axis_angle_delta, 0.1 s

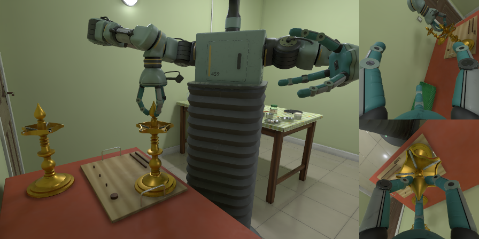R 370 -186 302, 0 0 -100, 99 -13 -1, 28, tips 0 -22 145, 19 11 145, -19 12 145. L 411 225 452, 25 -96 -10, -88 -18 -43, 142, tips 0 82 147, 71 -41 147, -71 -41 147. Base. Camera 974 185 459, -88 -40 -25, -41 91 1

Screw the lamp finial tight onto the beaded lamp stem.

right position: -0.1 0.0 0.1; rotation: 0.00 0.00 -1.00 32.5; gripper: 1.3; thumb: 0.0 1.9 -0.9; index: -2.3 -1.3 -1.4; middle: 2.3 -1.4 -1.4
left position: 0.0 0.0 0.0; rotation: 0.55 -0.83 -0.05 0.1
base: 0.0 0.0 0.0
